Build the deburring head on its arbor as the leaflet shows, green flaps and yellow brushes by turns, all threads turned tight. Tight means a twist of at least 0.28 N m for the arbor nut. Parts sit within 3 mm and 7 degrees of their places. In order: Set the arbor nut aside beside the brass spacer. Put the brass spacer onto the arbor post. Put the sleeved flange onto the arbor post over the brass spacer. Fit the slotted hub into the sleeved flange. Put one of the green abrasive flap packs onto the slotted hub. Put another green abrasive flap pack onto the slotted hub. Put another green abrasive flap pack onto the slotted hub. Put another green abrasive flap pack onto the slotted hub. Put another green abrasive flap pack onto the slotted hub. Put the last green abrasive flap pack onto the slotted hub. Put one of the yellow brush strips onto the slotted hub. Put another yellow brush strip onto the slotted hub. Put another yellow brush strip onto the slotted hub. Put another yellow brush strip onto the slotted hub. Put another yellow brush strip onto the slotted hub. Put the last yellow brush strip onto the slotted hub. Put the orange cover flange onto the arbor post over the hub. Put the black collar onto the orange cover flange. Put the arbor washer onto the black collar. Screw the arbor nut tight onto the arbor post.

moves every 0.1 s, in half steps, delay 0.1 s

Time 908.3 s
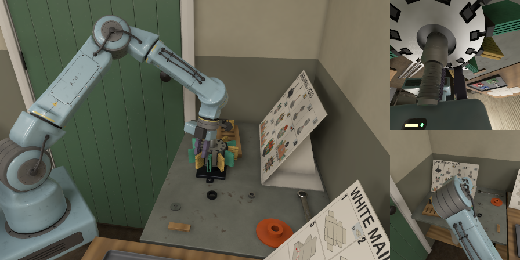C529 R508633446484597482577501436019e445541459

hold
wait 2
R502498497
R504492495
R502486497
R500472503500498500500
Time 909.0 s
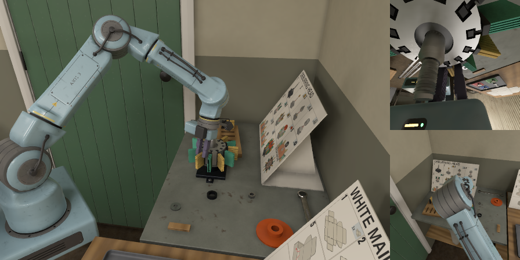C529 R508632445484597482577501436015e445541459

R501452506500496500500
R501446518497486500500
R501454541497470500500
R503476568496454502500
R506494590496436502500
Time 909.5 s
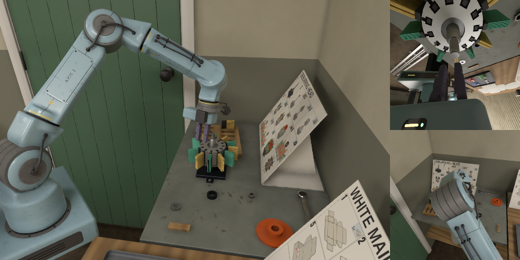C529 R508621452487597478586500449015e441537458

R507508606493426502500
R506514613494422501500
R509514613494422501500
R515514612494422498500
R524514609494422498503
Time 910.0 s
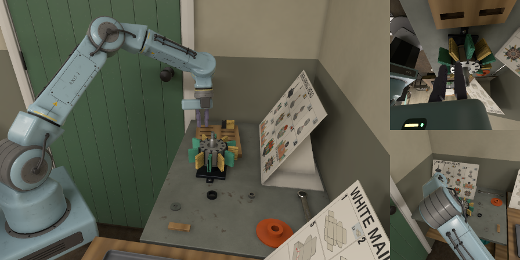C529 R511623480505595470599501517015e437542466

R538514605495422496500
R553514599495422496500
R563514599496422495500
R567514597496422495500
R567514597498422493500
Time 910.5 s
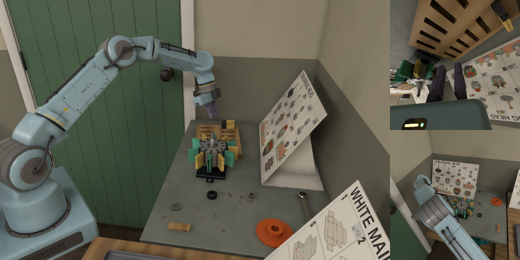C529 R523627508528594478562500578018e443555473

R563518592499428494500
R553524576501440496500
R543530558501454496500
R526538538501470496500
R515542519502484497500
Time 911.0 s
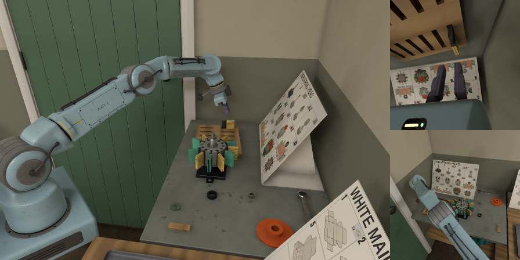C529 R537633528539592496511499599018e456578475

R507526508
R503514500500500500500
hold
R501502498
hold
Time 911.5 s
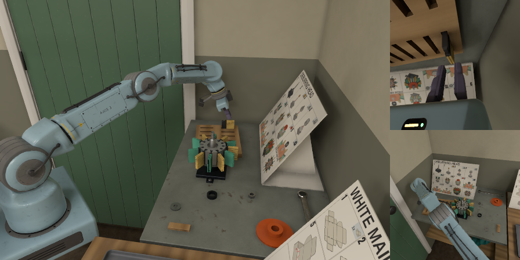C529 R538638530540592498507499600018e457583476

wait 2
R500506500
R500512500
R500520500
R501526498500498500500
R500526497
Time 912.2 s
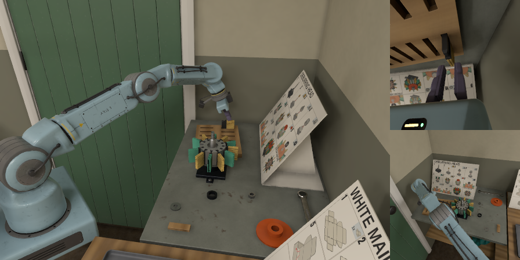C529 R538640530540592498507499600018e458584476

R500518497
R498510499
R500506500
hold
R500502500500500500482
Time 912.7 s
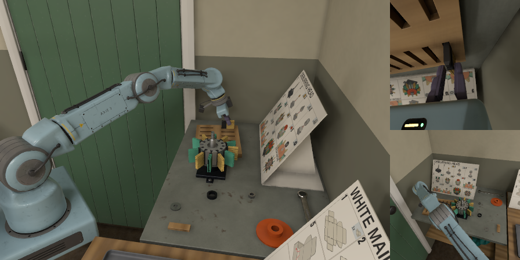C529 R538645529540592499506499600018e457584476

hold
hold
hold
hold
hold
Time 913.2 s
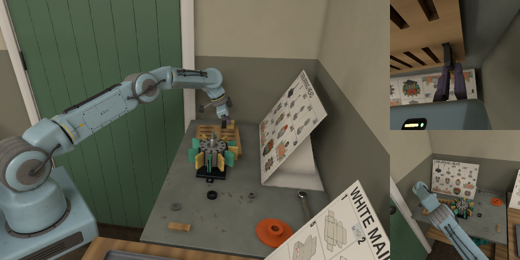C529 R538645529540592499506499600009e457584476

hold
hold
R500492500
R498482499500498500500
R496464492500490500500
R493452487500480500500
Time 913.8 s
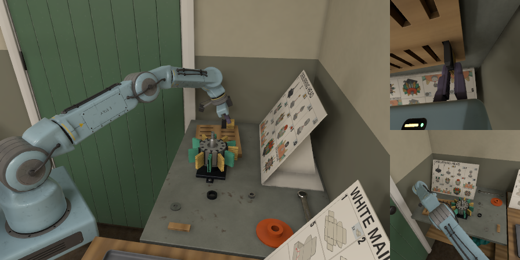C529 R538643529540592499506499600009e457583476

R485456476500468500500
R479470469500458500500
R475474463500450500500
R468474456500436500500
R461474445500424500500
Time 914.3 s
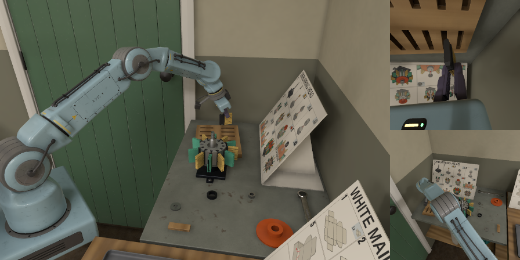C529 R534633523539591512473498596009e454560467

R458474440500416503500
R453474439499412502500
R455474437500414500500e541460370
R453474439502416501500
R458476437500416503500
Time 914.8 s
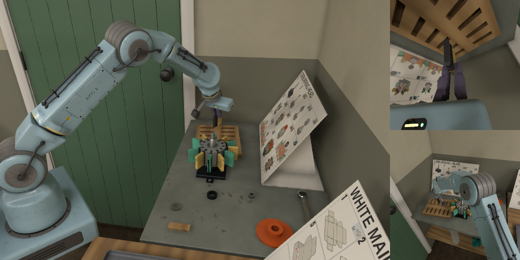C529 R522626508521591536414500551009e461541437

R456476436500416503500
R456476433500416503500
R454476432500414503500
R455476430499412502500
R456476429499412502500
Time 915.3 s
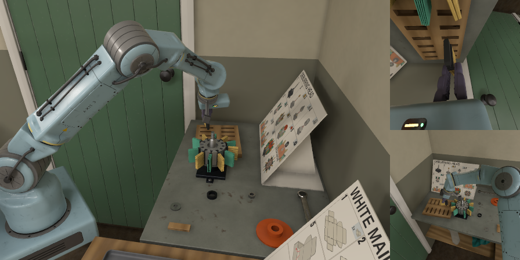C529 R509618491490591541403501475009e468539411

R462478425499414502500
R469482418498414503500
R483492417498416503500
R497504419498422503500
R503516434498440503500
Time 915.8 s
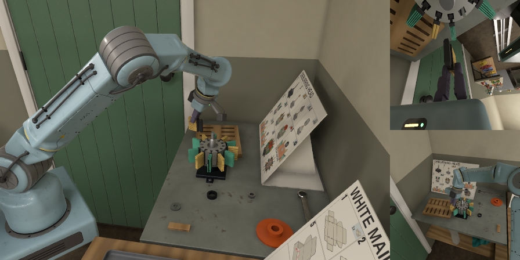C529 R500613470466591521452502412009e470540399

R505526454499462502500
R505526476499482502500
R503518492499494502500
R501508498
hold
